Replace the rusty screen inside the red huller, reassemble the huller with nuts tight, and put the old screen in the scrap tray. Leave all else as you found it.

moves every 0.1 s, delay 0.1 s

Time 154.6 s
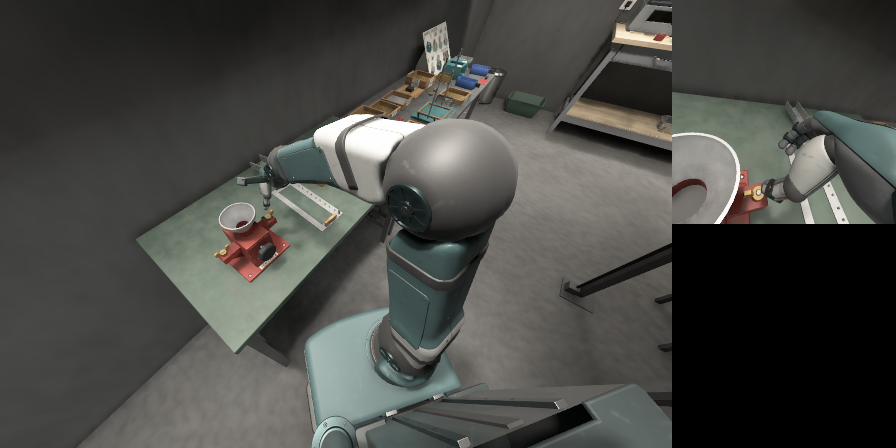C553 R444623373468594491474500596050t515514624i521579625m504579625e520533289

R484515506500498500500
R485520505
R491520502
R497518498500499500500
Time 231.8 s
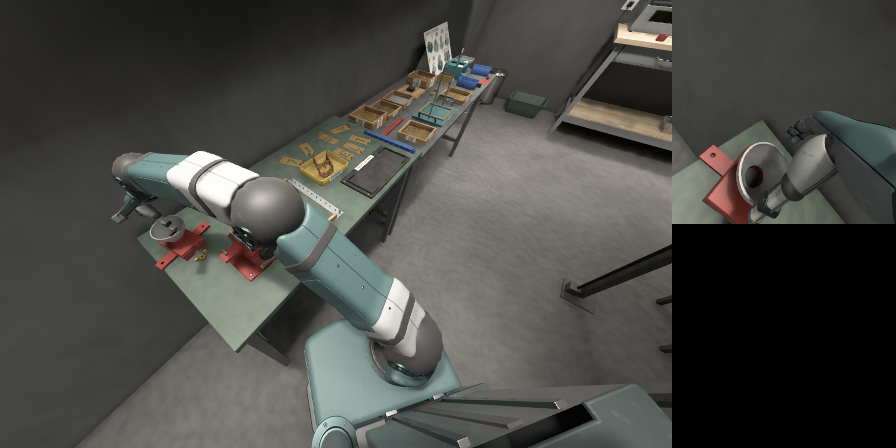C553 R369627354501600501410500545096t516487623i521606624m504606626e474560305

R502522501
R501518500
R500511500
R500504500
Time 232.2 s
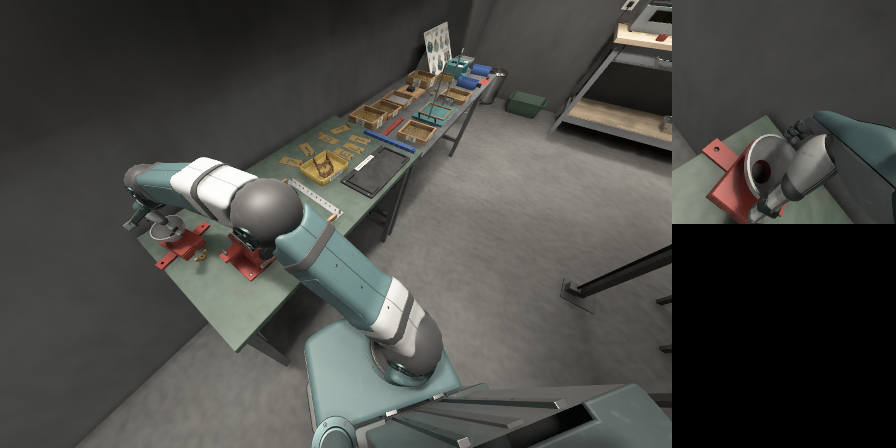C553 R370635355501600501411500545096t516487623i521606624m504606626e473561305

hold
hold
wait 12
R500501500t499507501i500495501m500497499
Rt499510501i500491501m500488499
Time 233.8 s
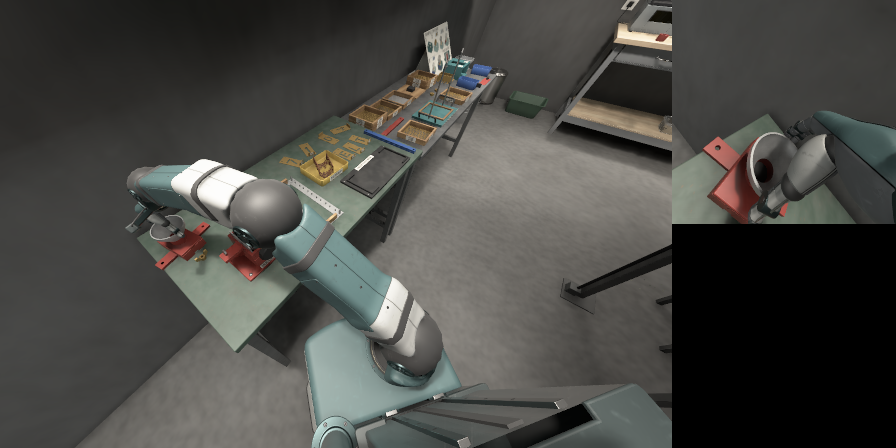C553 R370636355501600501411500545096t516487623i521606624m504606626e473562305

R500501500i500492501m500488500
Rt500507500i500499500m500494500
Rt500512502i500493502
Rt501533500i499478502m500490500
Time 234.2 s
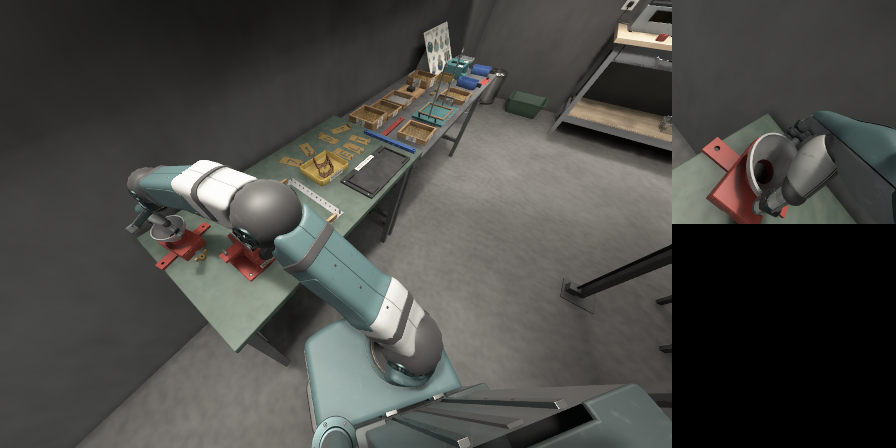C553 R370636355501600501411500545088t515496624i521599625m504598625e473562305

Rt503552494i499465500m501482500
Rt503557491i499462499m501480499
Rt504556490i499463498m501479499
R500498500m500480499
R500496500t504557489i499462498m500479499
